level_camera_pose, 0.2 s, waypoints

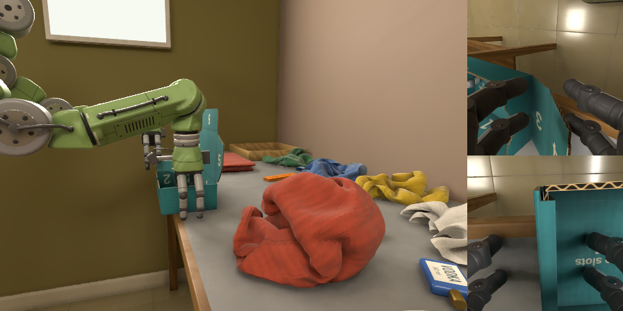R -109 225 637, 0 100 4, -29 -4 96, 74, tips 19 -46 147, 18 45 147, -18 45 146, -18 -45 147. L -269 166 898, 19 79 -58, -25 61 75, 31, tips 18 23 147, 18 -23 147, -18 -23 147, -18 25 147. Base. Camera 241, 0 16 99, 100 0 0
R473556409500600504471496596074t500500500i500500500m500500500r500500500 L433542474519579442475561575031t500500500i500500500m500500500r500500500 B500500500

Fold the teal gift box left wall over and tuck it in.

R472559409500600501471499596082i500508501m500501500r500496501 L435534468519579441475562575031r500497499
